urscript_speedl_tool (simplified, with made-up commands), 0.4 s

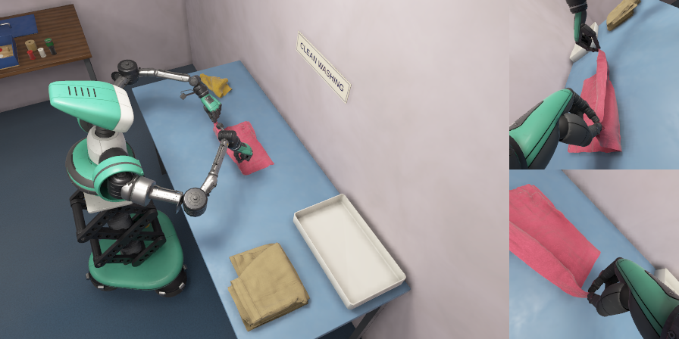R -38 1402 1202, -15 98 -11, 85 18 50, 0, tips 14 43 122, 17 53 124, 7 45 63, -10 43 56, -22 42 51. L -182 1402 1477, 13 99 -6, -71 14 69, 0, tips 16 -42 123, 16 -56 124, 6 -45 63, -10 -43 56, -22 -42 51. Base. Camera 2320, 2 77 63, 100 -2 0

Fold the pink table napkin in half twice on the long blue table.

right: speedl(in_tool([0.011, -0.068, 0.108, 0.25, 0.00, -0.04]), a=5)
right: rq_move(255)
right: set_thumb([0.000, 0.000, 0.000])
right: set_index([0.000, 0.000, 0.000])
right: set_middle([0.000, 0.000, 0.000])
right: set_ring([0.000, 0.000, 0.000])
right: set_little([0.000, 0.000, 0.000])
left: speedl(in_tool([0.094, 0.044, 0.086, -0.14, 0.06, 0.14]), a=5)
left: rq_move(255)
left: set_thumb([0.000, 0.000, 0.000])
left: set_index([0.000, 0.000, 0.000])
left: set_middle([0.000, 0.000, 0.000])
left: set_ring([0.000, 0.000, 0.000])
left: set_little([0.000, 0.000, 0.000])
set_base([0.000, 0.000, 0.000])
